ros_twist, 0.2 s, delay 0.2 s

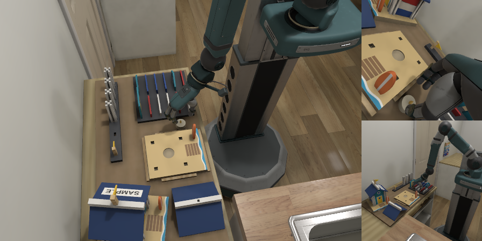R 201 -427 952, 1 4 -100, 25 -97 -4, 43, tips 15 18 124, 21 76 125, 4 76 126. Base. Camera 733 -542 1741, -54 11 -83, 19 98 1

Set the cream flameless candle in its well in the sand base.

twist: {linear: {x: -0.006, y: -0.005, z: -0.026}, angular: {x: 0.00, y: 0.00, z: 0.00}}
gripper: {position: 0.044}
thumb: {thumb_x: 0.000, thumb_y: 0.000, thumb_z: 0.000}
index: {index_x: 0.000, index_y: 0.000, index_z: 0.000}
middle: {middle_x: 0.000, middle_y: 0.000, middle_z: 0.000}
cmd_vel: {linear: {x: 0.000, y: 0.000}, angular: {z: 0.00}}
